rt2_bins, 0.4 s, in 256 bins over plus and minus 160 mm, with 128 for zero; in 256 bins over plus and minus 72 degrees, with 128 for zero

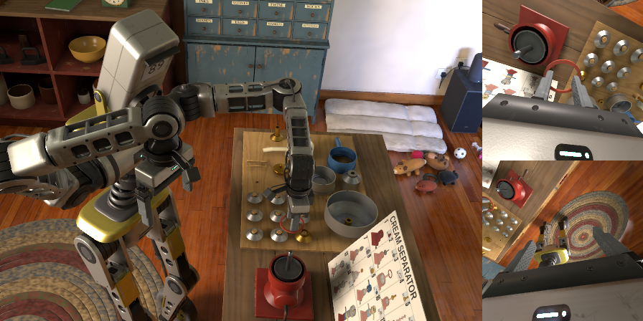R 354 -192 1330, 0 0 -100, 0 -100 0, 110. L 464 183 1010, 0 0 -100, -65 76 0, 37. Base. Camera 840 -676 2036, -41 63 -66, 82 57 4

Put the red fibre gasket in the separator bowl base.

0 128 128 128 128 128 128 0 156 77 133 128 128 128 160 128 128 128
